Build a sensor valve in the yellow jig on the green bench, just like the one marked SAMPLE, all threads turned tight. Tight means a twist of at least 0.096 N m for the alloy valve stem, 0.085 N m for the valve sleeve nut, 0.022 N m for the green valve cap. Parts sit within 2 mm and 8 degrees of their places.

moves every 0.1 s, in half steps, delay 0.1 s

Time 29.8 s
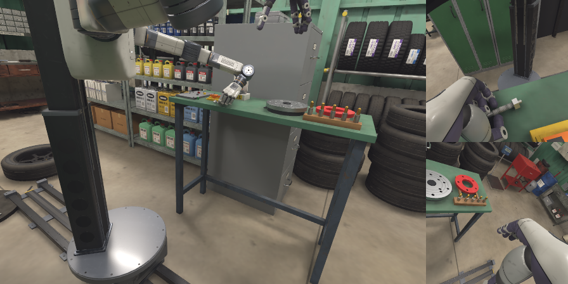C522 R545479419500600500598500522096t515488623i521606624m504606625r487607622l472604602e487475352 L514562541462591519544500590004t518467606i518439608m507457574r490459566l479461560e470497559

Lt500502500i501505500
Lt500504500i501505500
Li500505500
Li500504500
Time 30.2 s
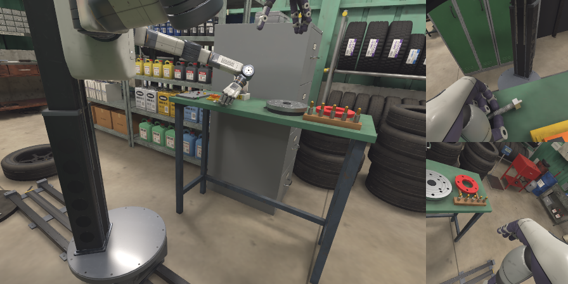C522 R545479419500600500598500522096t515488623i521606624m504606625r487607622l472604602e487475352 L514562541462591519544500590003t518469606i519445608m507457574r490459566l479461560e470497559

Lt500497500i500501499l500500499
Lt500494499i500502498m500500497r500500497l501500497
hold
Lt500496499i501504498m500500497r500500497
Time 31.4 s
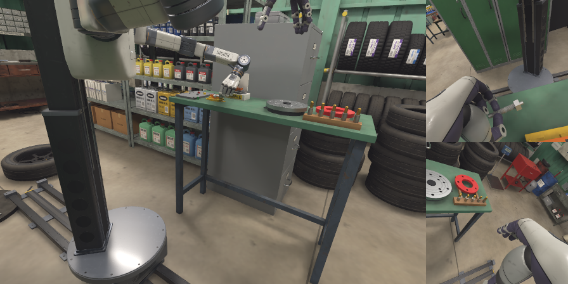C522 R545479419500600500598500522096t515488623i521606624m504606625r487607622l472604602e487475352 L514551544474596510534499594000t518465606i519447608m507456565r491459558l479460553e464490571

L482432545487442429500t500494497i501508495m500499498r499499499l500499499
L481434543493440428500t501493496i501509494e320472602
L483436541501440427500t501492496i502510494r499499499l500499499
L485438538507440429500r500499499
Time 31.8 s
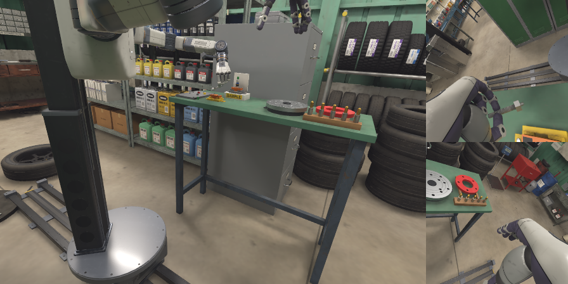C522 R544479419500600500598500522096t515488623i521606624m504606625r487607622l472604602e487475352 L512539552516599502496499600000t518465606i522447608m507455563r490458557l479459551e434485595

L485442536515442429500
L486446532518448435500i501509494
L489454524519458447500t502493497i502508495r500499500
L494462517519464457500t501497498i501505496
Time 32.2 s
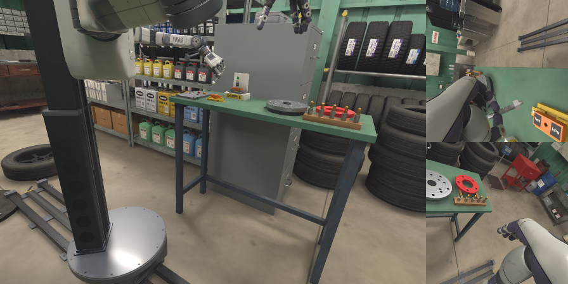C522 R544479419500600500598500522096t515488623i521606624m504606625r487607622l472604602e487475352 L511528560552582524460499592000t517465606i520447608m507455563r490457556l478459551e406481602

L496466517521466461500t501498499i499504497
L496468519523464463500
L497468521526464464500
L499470520528462464500
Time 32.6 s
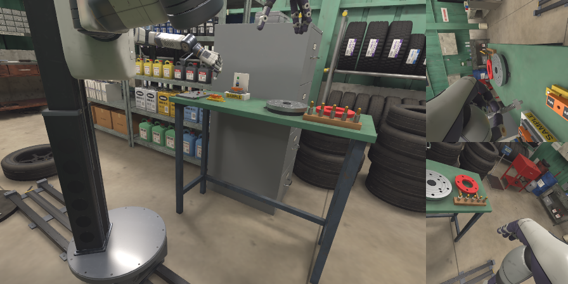C522 R545479419500600500598500522096t515488623i521606624m504606625r487607622l472604602e487475352 L510520564563560550438499579000t518465606i519447608m507455563r490457556l478459551e397481603

L501482520530464466500
L500504516528466470500t500496498i501506497
L502540512521476479500t501495497i502507496
L501570508515486488500t501494497
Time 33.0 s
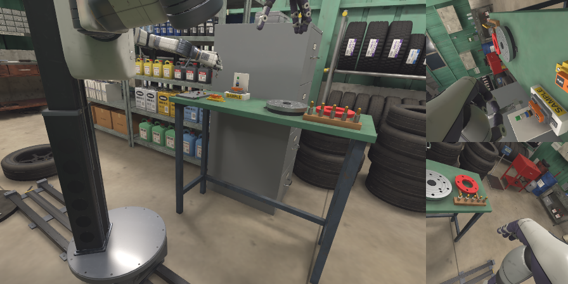C522 R545479419500600500598500522096t515488623i521606624m504606625r487607622l472604602e487475352 L510518568559540570424500565000t518465606i519447608m507455563r490457556l478459551e400484603

L499590504507494495500t501493496i502508494e526530495
L500592502t500497498i499506496e522530495
L500578500i498505496e518524496
L500558500e512520496
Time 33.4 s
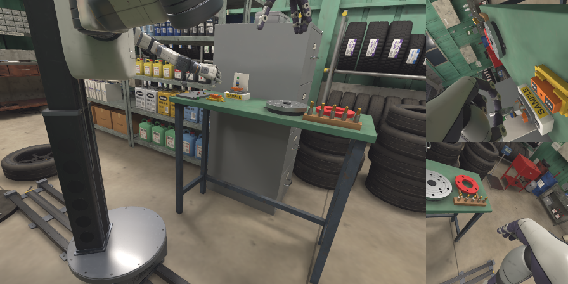C522 R544479419500600500598500522096t515488623i521606624m504606625r487607622l472604602e487475352 L510534569558534574421500562000t518465606i521447608m507455563r490457556l478459551e405490602

L500530500i500505497
Lt501498499
hold
hold
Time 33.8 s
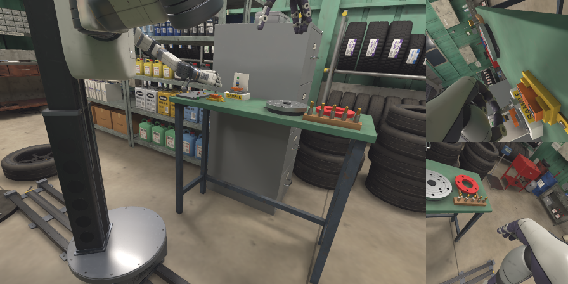C522 R545479419500600500598500522096t515488623i521606624m504606625r487607622l472604602e487475352 L509540569558534574421500562000t518465606i519447608m507455563r490457556l478459551e406492601

hold
hold
L498500498506500497500
L496500499516500496500
L496504497518500496500
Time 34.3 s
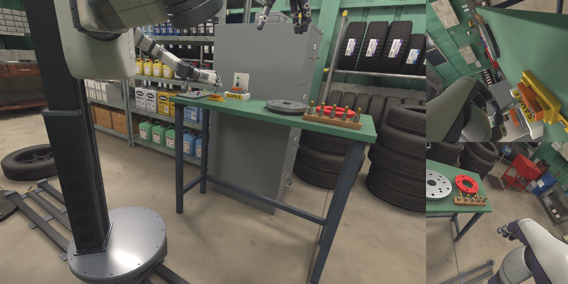C522 R545479419500600500598500522096t515488623i521606624m504606625r487607622l472604602e487475352 L509540569558533574421500562000t519465606i519447608m507455563r490457556l478459551e406492601

L498504498512500496500
L500506500
L500504500
L500504500
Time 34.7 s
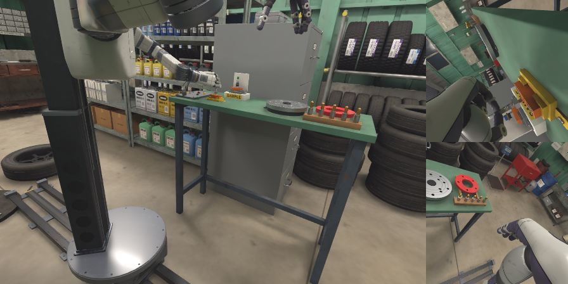C522 R545479419500600500598500522096t515488623i521606624m504606625r487607622l472604602e487475352 L509540569559526577421496562000t519465606i519447608m507455563r490457556l478459551e408494601

L500504500
L500504500
L500504500
L500504500
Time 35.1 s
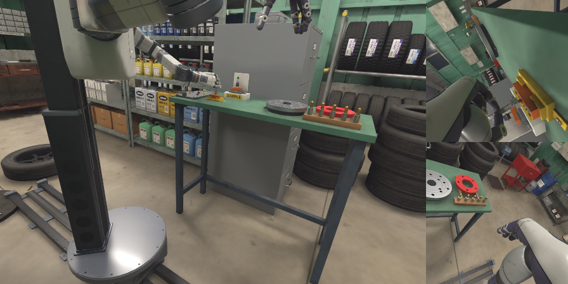C522 R545479419500600500598500522096t515488623i521606624m504606625r487607622l472604602e487475352 L509541569559526577421497562000t519465606i519447608m507455563r490457556l478459551e408494601

L500504500
L500504500
L500504500
hold
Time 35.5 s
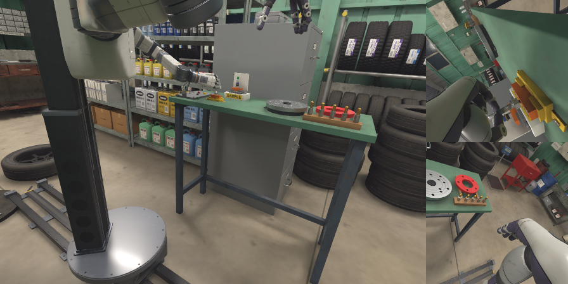C522 R545479419500600500598500522096t515488623i521606624m504606625r487607622l472604602e487475352 L509542569559526577421497562000t519465606i519447608m507455563r490457556l478459551e408495601

hold
L500500500t499496498i501506496
hold
Lt500496498
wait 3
Lt500498499i501504498
Lt500499500i500501500
Lt500502500i500498500
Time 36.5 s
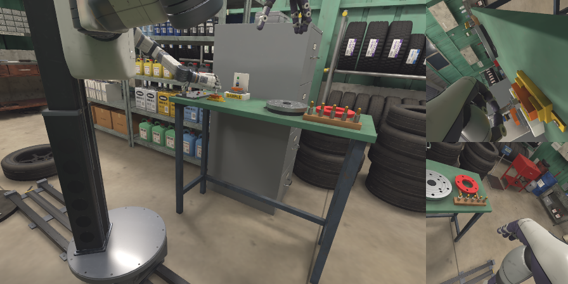C522 R545479419500600500598500522096t515488623i521606624m504606625r487607622l472604602e487475352 L509542568559526577421497562000t518465606i519447608m507455563r490457556l478459551e408495601

Lt500505501i499496500
Lt500507501i499491499m500501502r500501502l500501501
Lt500505500m500501506r500503503l500501503
Lt499499500m500502507r500503505l500501503
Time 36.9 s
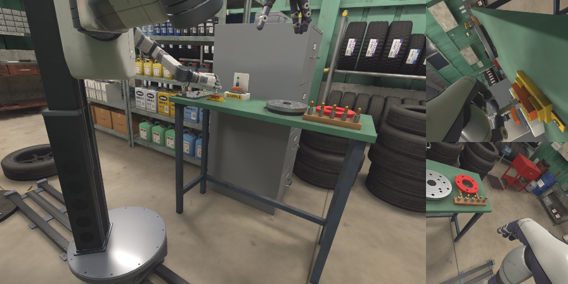C522 R545479419500600500598500522096t515488623i521606624m504606625r487607622l472604602e487475352 L509542568559526577421497562008t518471607i518440608m507456564r490458557l478459551e408495601

Lm500501507r500501506l501501506
L500496500m500500506r500500505l500500504
L500490500t500499499r500501503l500500503
L500482502493498507500r500500502l500500502
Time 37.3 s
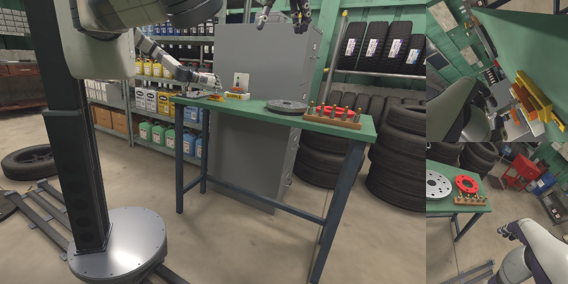C522 R545479419500600500598500522096t515488623i521606624m504606625r487607622l472604602e487475352 L509541568559526577421497562007t517469607i518437607m507457573r490460563l478460557e408495601

L503472504474492520500r500500502
L503470504456482530500
L502478502442466536500
L500492502434452535500l501501501
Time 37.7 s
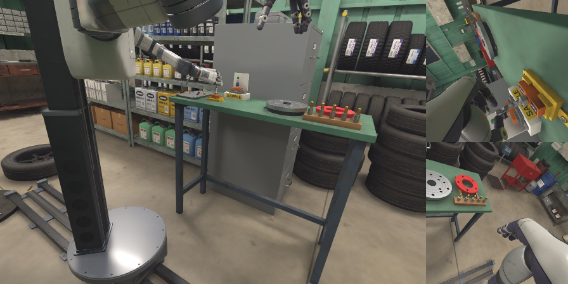C522 R544479419500600500598500522096t515488623i521606624m504606625r487607622l472604602e487475352 L509537569548547574417497556007t517469606i518437608m507457574r490460566l478460559e408490601

L502498502430444531500
L501502504427442526500
L501500506426444520500
L499500506423444512500e496486503
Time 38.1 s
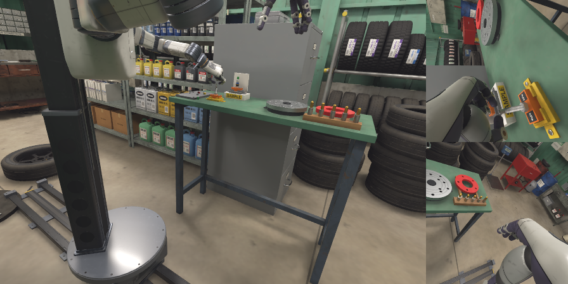C522 R545479419500600500598500522096t515488623i521606624m504606625r487607622l472604602e487475352 L508538569512583554403499524007t517469606i518437608m507457574r490460566l479461560e414488601

L499500506422442504500
L497502506431436497500
L499506504448428491500
L498508502468418490500
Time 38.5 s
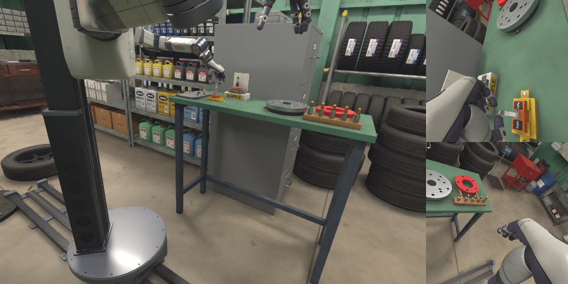C522 R545479419500600500598500522096t515488623i521606624m504606625r487607622l472604602e487475352 L507539568498599511401500485007t517469606i518437608m507457574r490460566l479461560e411487601

L498512498485410494500
L498510498496406497500
L500512498502404500500e580522477
L500512498502402500500
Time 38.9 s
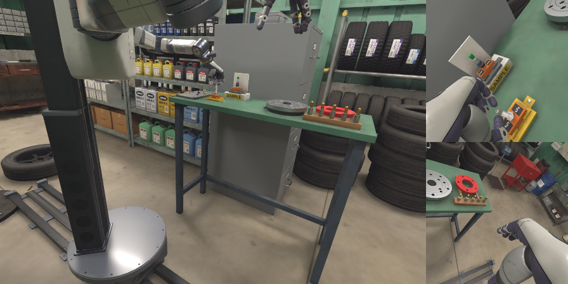C522 R544479419500600500598500522096t515488623i521606624m504606625r487607622l472604602e487475352 L506541568500600499426500433007t517469606i518437608m507457574r490460566l479461560e421492599

L500512498502404502500
L498512498502402502500e584526461
L498512498502404502500e580506461
L499512496502404502500e580472463
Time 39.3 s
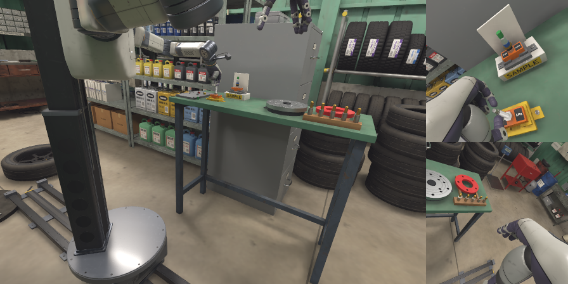C522 R545479419500600500598500522096t515488623i521606624m504606625r487607622l472604602e487475352 L506543568500600500480500402007t517469606i518437608m507457574r490460566l479461560e436495592

L501512496502404500500e576442466
L502508498502410500500e566438467
L500506500502422500500e551450471
L500504500500442500500e532472480
